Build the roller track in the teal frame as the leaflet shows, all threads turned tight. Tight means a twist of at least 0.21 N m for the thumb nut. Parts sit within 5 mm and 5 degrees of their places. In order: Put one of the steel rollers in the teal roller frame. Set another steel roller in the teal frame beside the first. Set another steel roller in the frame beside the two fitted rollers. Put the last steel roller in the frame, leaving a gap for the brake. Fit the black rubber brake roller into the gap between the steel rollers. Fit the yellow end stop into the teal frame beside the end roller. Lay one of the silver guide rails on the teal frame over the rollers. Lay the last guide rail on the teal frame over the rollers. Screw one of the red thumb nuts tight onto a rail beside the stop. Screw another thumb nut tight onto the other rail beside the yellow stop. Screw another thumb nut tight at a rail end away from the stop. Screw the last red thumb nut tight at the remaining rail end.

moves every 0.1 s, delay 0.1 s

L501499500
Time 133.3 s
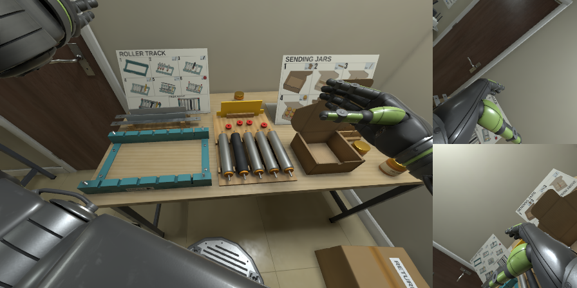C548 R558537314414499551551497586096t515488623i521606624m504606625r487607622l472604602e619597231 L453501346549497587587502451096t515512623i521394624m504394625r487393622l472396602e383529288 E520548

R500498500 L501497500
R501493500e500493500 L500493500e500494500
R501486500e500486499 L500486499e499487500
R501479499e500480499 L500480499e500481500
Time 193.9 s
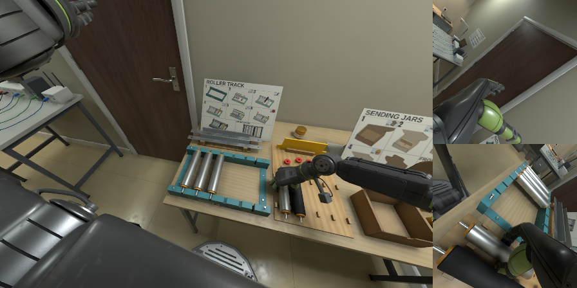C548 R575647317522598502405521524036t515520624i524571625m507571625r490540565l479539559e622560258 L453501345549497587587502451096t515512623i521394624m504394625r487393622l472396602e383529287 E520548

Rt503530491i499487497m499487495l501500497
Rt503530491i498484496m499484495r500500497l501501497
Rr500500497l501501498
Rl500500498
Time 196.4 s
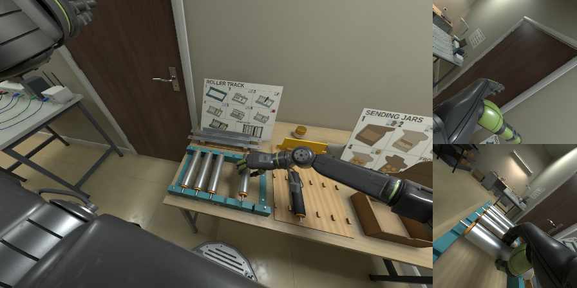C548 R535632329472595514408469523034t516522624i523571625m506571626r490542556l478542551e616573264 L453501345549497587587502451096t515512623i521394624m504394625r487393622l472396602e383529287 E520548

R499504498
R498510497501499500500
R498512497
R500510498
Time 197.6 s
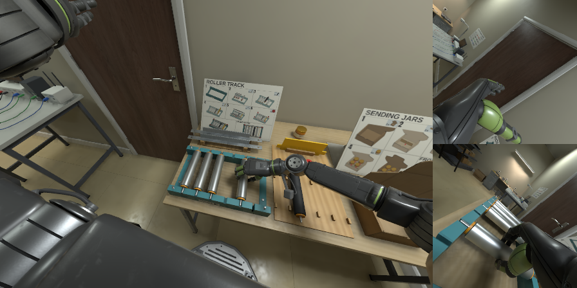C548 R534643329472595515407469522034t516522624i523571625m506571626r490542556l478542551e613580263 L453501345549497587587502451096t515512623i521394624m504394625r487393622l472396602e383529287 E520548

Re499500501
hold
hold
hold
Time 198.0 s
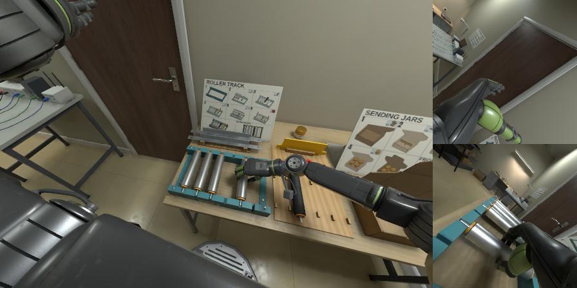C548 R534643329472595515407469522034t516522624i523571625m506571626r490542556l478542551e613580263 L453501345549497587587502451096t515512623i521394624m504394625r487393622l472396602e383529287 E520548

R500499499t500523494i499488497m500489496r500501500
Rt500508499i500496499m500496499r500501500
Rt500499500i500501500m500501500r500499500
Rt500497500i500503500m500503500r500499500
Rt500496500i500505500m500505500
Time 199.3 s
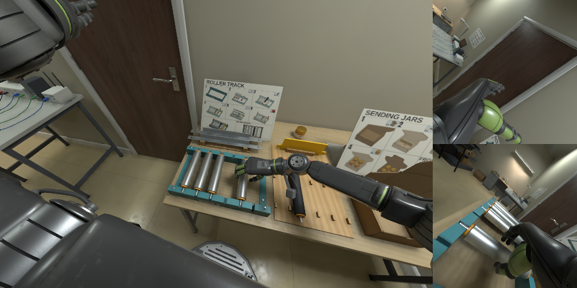C548 R536638328472595515407469522048t515516625i524578625m506578626r490541565l478540558e615577262 L453501345549497587587502451096t515512623i521394624m504394625r487393622l472396602e383529287 E520548

R514476494501500498500l500500501
R525479492503501494500e517476487
R537489488505503491500l500499501e520475480
R544499485506504490500l501499501e521479473
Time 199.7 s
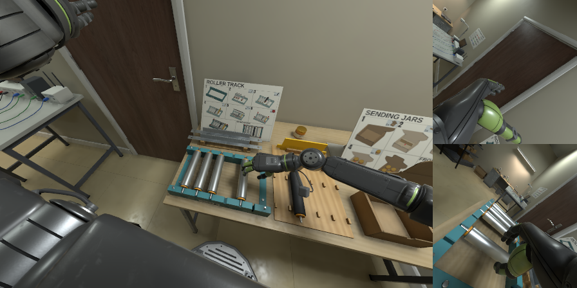C548 R546630325480596519406476523048t515516625i524578625m506578626r490541566l478540559e622567257 L453501345549497587587502451096t515512623i521394624m504394625r487393622l472396602e383529287 E520548

R548505484506503489500e519484470
R549506484505503490500e516490469
R549506485504502493500e514496467
R548507486502501496500e512499467
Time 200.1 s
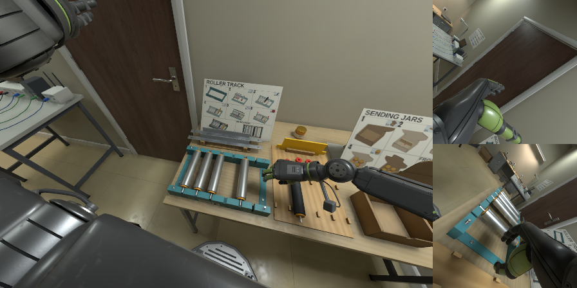C548 R567633319494596527404487526048t515516625i524578625m506578626r490540566l479539560e629563243 L453501345549497587587502451096t515512623i521394624m504394625r487393622l472396602e383529287 E520548

R547506487499500500500
R545505488497499503500
R539505490496498506500
R531504492496498507500
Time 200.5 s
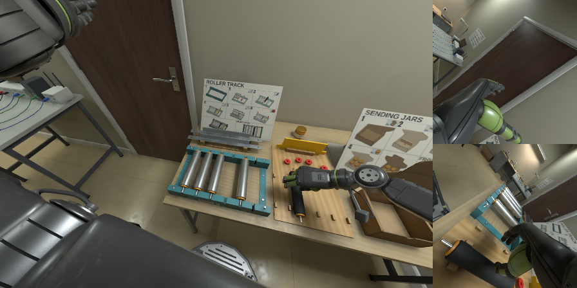C548 R585635313490596525404484525048t515516625i524578625m506578626r490541566l479539560e631565232 L453501346549497587587502451096t515512623i521394624m504394625r487393622l472396602e383529287 E520548

R523503494497498506500
R515501496497499504500
R507500497498499503500
R502499498
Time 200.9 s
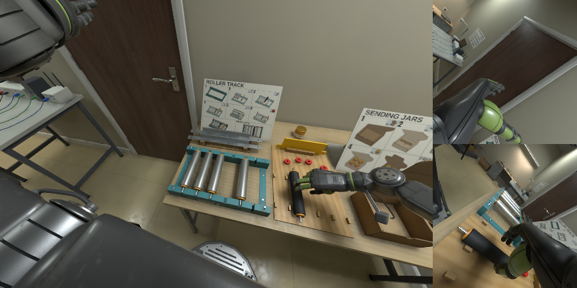C548 R592636311482596521405477523048t515516625i524578625m506578626r490540566l479539560e631568231 L453501346549497587587502451096t515512623i521394624m504394625r487393622l472396602e383529287 E520548

R501499499
hold
hold
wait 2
R499499499
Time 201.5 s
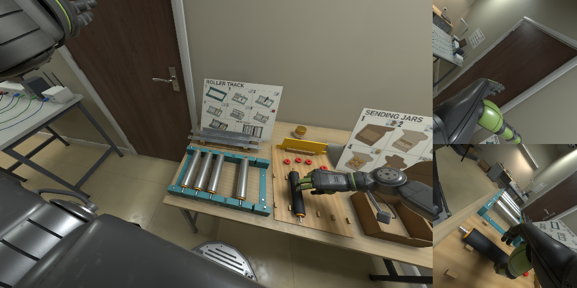C548 R593636311482596521405477523048t515516625i524578625m506578626r490540566l479539560e631568231 L453501346549497587587502451096t515512623i521394624m504394625r487393622l472396602e383529287 E520548

R498499499
hold
hold
hold
R497508501
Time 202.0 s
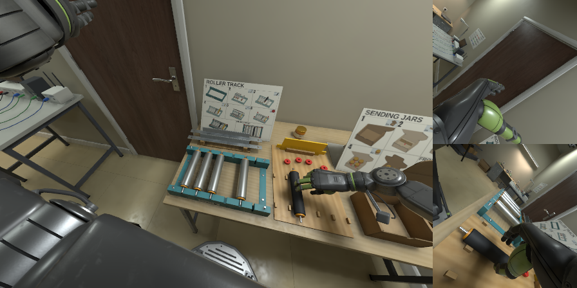C548 R592636311482596521405477523048t515516625i524578625m506578626r490540566l479539560e631568231 L453501346549497587587502451096t515512623i521394624m504394625r487393622l472396602e383529287 E520548

R494517503e497505510
R493520503e496507511
R495517503
R497515502
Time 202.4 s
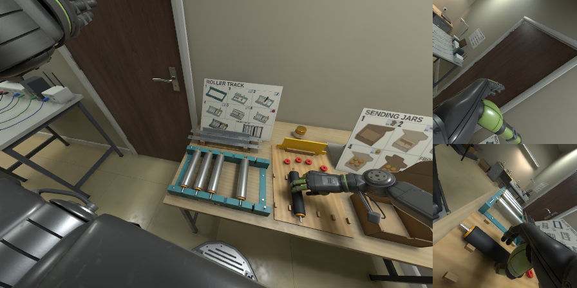C548 R590643313482596521405477523048t515516625i524578625m506578626r490541566l479539560e630571235 L453501346549497587587502451096t515512623i521394624m504394625r487393622l472396602e383529287 E520548

R497511502
R498506501
hold
R500499499
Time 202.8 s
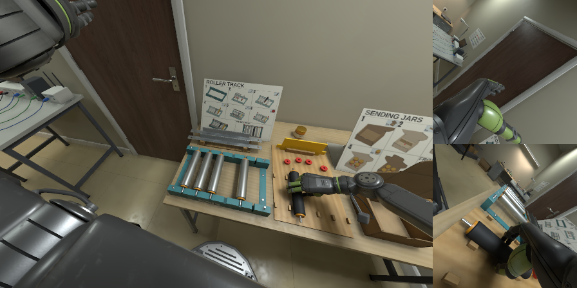C548 R589648314482596521405477523048t515516625i524578625m506578626r490540566l479539560e629573236 L453501345549497587587502451096t515512623i521394624m504394625r487393622l472396602e383529287 E520548

hold
Rt500505500i500495500m500494500
hold
Rt500505500i500495500m500494500
Rt500505500i500495500m500494500
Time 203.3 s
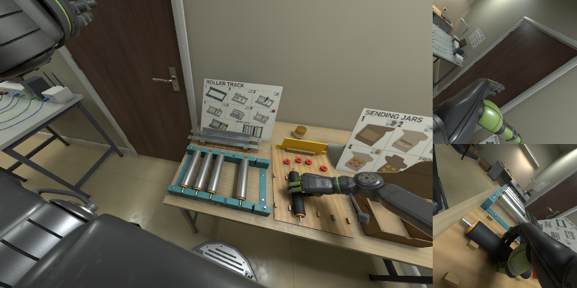C548 R589647314482596521405477523038t516520625i524573625m506573626r490540566l479539560e629573236 L453501346549497587587502451096t515512623i521394624m504394625r487393622l472396602e383529287 E520548

Rt499505500i500495500m500499500
Rt500501500i500499500m500498499
Rt501512497i499495499m500493497r500500499l500500499
Rt502524493i499489497m500487495r500500497l500500497
Rt503531490i498485496m499484494
R500499499r500500497l501500497
Ri498485496m499483494r500500497l501501498
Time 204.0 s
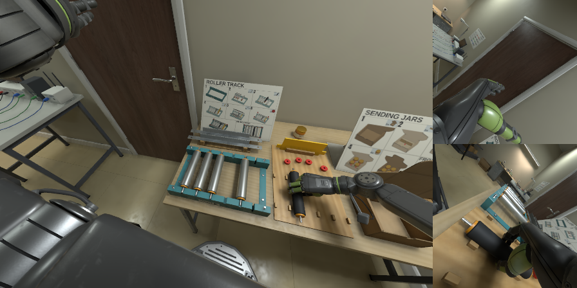C548 R589648314482596521405477523033t515523624i523571625m506572625r490540562l479539556e629573236 L453501346549497587587502451096t515512623i521394624m504394625r487393622l472396602e383529287 E520548

Rl501501498
Rr500500497l500500498
hold
Rt502529490r499500497l500500498
R500496499
R501491499
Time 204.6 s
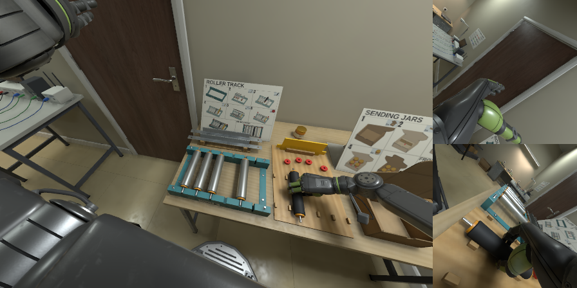C548 R589648314482596521405478523033t515523624i523571625m506571625r490540558l479540553e629573236 L453501346549497587587502451096t515512623i521394624m504394625r487393622l472396602e383529287 E520548

R500483499r500501499l500501499
R500476499
R499469497500502500500
R496465493499505499500r500501499l500501499
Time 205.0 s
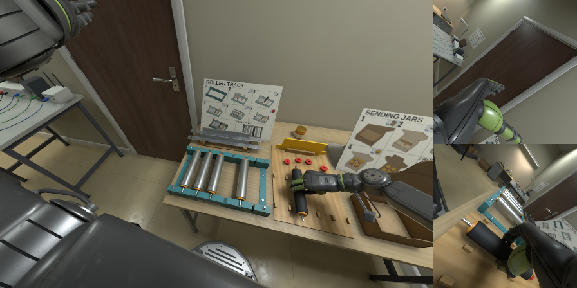C548 R589639313482596521406477524033t516522624i523571625m506571625r490541557l478541552e630569233 L453501345549497587587502451096t515512623i521394624m504394625r487393622l472396602e382529287 E520548

R494464490499507498500e508476481
R493467487499509497500
R493471487499510497500r500501499
R493475488499508498500
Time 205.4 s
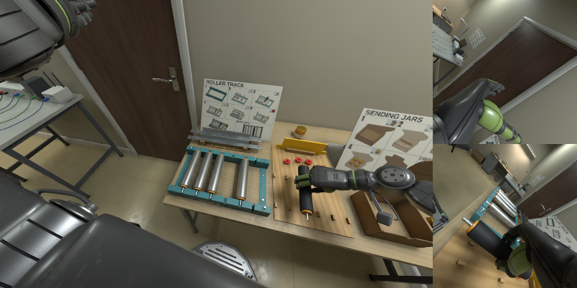C548 R587626309489597521409482536033t516522624i523571625m506571625r490542556l478542551e633560225 L453501345549497587587502451096t515512623i521394624m504394625r487393622l472396602e383529287 E520548

R495482492500505499500
R498491496500503499500
hold
hold
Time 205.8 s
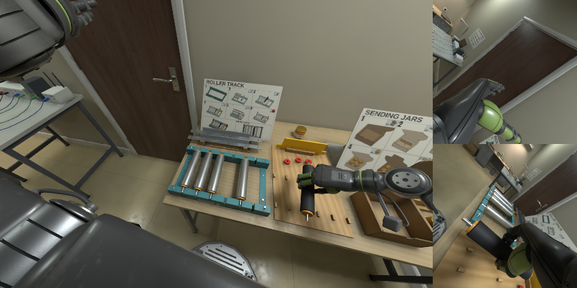C548 R586622307492597521410483541033t516522624i523571625m506571625r490542556l478542551e634558222 L453501346549497587587502451096t515512623i521394624m504394625r487393622l472396602e383529287 E520548

hold
B500502504
B501509516
B501518532
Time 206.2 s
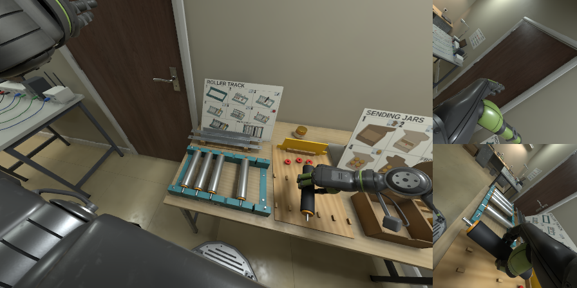C548 R585622307491597521411483541033t516522624i523571625m506571625r490542556l478542551e632558222 L453500346549497587587503451096t515512623i521394624m504394625r487393622l472396602e381529288 E520548

B501527548
B501533560
B502537567
B502538568
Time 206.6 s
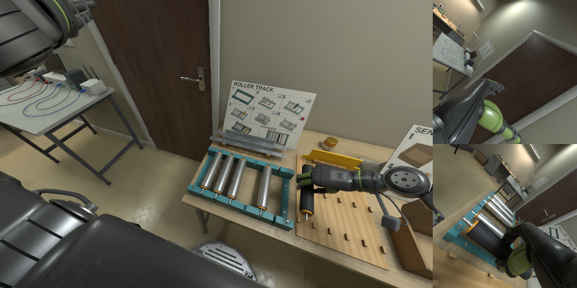C548 R585622307491597521410483541033t516522624i523571625m506571625r490542556l478542551e633558222 L452501346549497587587502451096t515512623i521394624m504394625r487393622l472396602e382530287 E520548

B501536564
B501531556
B501524544
B501516529
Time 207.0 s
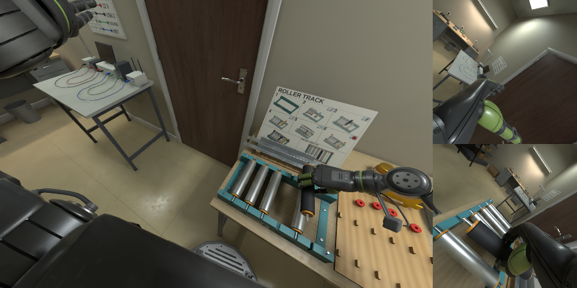C548 R586621306492598521410484541033t516522624i523571625m506571625r490542556l478542551e635558221 L453501345549497587587502451096t515512623i521394624m504394625r487393622l472396602e384529287 E520548

B500506512
hold
R503499498
hold
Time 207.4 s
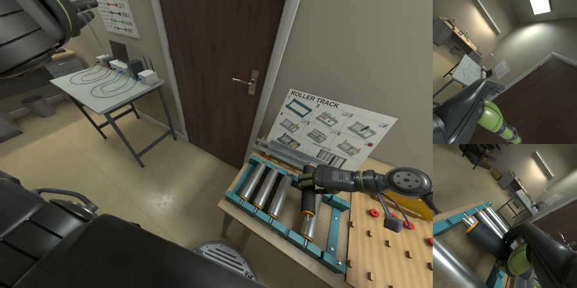C548 R586622307491597521410483541033t516522624i523571625m506571625r490542556l478542551e633558221 L453500345549497587587503451096t515512623i521394624m504394625r487393622l472396602e383528287 E520548

Rt501530490i499485496m500485495
hold
hold
hold
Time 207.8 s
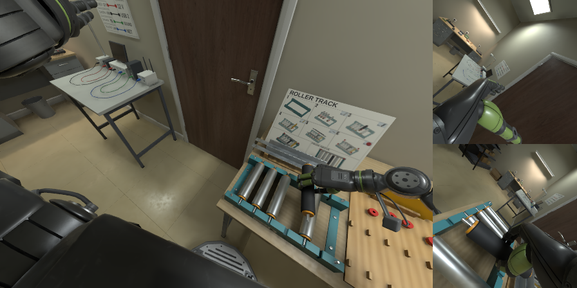C548 R586622307492597521410483541033t515523624i524571625m507571626r490542556l478542551e634558221 L453501346549497587587502451096t515512623i521394624m504394625r487393622l472396602e383529287 E520548

hold
hold
R497505495500504499500
R494512491499507498500
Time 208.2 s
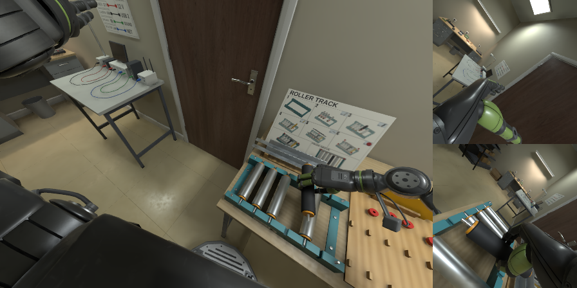C548 R585623306493598521411484543033t515523624i524570625m507571626r490542556l478542551e633558221 L453501346549497587587502451096t515512623i521394624m504394625r487393622l472396602e382529287 E520548

R492516488499509497500
R492516488499510497500
R493513490499508498500
R495508492499506499500
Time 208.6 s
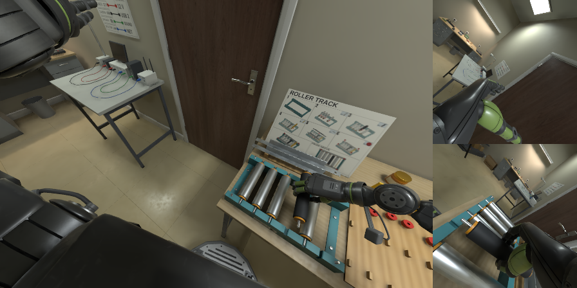C548 R583631302499598519417489555033t515523624i524570625m507571626r490542556l478542551e634558219 L453501346549497587587502451096t515512623i521394624m504394625r487393622l472396602e383529287 E520548

R497504495
hold
Rt503530490m499484494
hold
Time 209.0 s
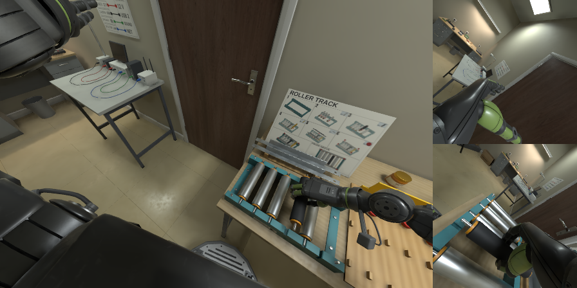C548 R582632301500598518419489557033t515523624i524570625m507571626r490542556l478542551e634559219 L453501346549497587587502451096t515512623i521394624m504394625r487393622l472396602e383529287 E520548

hold
R496504498501502499500
R493510496502503498500
R493512495502502499500
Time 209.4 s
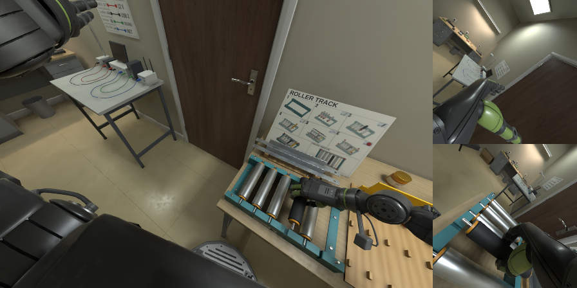C548 R581635300502598519420490559033t515523624i524571625m507571626r490542556l478542551e633559219 L453501346549497587587502451096t515512623i521394624m504394625r487393622l472396602e383529287 E520548

R496510497
R498509498
R499508499
R500508499
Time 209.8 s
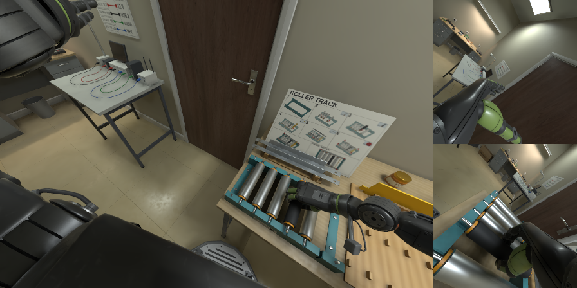C548 R580640300502598520420489560033t515523624i524571625m507571626r490542556l478542551e633561221 L453501346549497587587502451096t515512623i521394624m504394625r487393622l472396602e383529287 E520548

R500507499
R500505500e500499504
R499503499
R499501499
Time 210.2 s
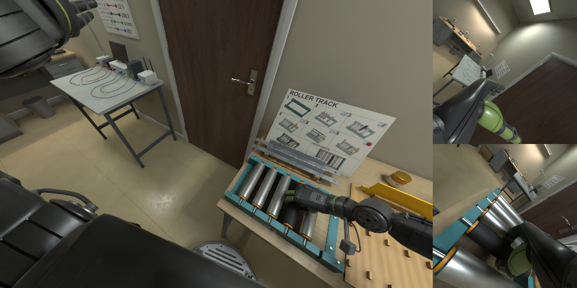C548 R580643300502598521420489560033t515522624i524570625m507571626r490542556l478542551e633562222 L453501346549497587587502451096t515512623i521394624m504394625r487393622l472396602e383529287 E520548

R499501499
hold
Rt504530490
hold
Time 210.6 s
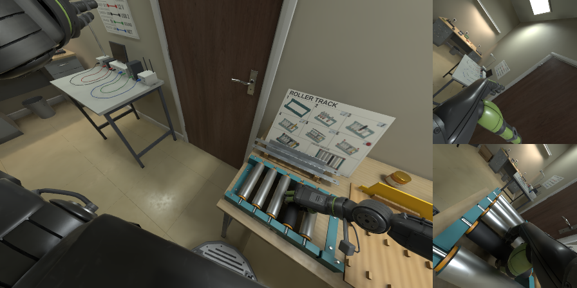C548 R580644300502598521420489560033t515522624i524570625m507570625r490542556l478542551e633562222 L453501346549497587587502451096t515512623i521394624m504394625r487393622l472396602e383529288 E520548

hold
R499500500t502516497i499493499m499492498
Rt500501500i500501500m500501500
Rt500498500i500503500m500503500
Rt500497500i500505500m500505500
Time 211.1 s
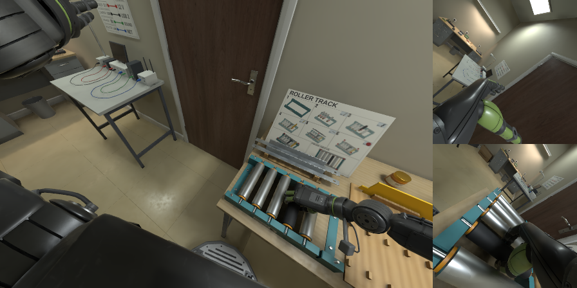C548 R580644300502598521420489559036t515520625i524571625m506570626r490542556l478542551e633562223 L453501346549497587587502451096t515512623i521394624m504394625r487393622l472396602e383529288 E520548

Rt500495499i500506500m500508500r500499502l500499501
Rt500496499i500503500m500509500r500497503l500500503
Rm500510500r500498506l500499503
Rm500511501l501498506
